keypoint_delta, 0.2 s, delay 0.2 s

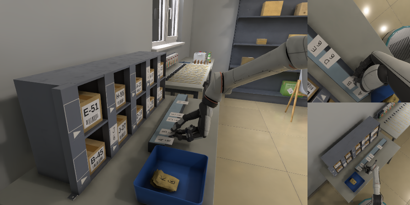R 108 424 740, -87 48 10, 48 88 -4, 0, tips 22 54 176, 33 75 178, 9 76 178, -14 57 92, -30 55 83. Base. Camera 485, 0 36 93, 100 -1 0

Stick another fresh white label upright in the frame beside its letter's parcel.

R495471500t500501500i501499500m500500500r500500499l500500500 B500500500
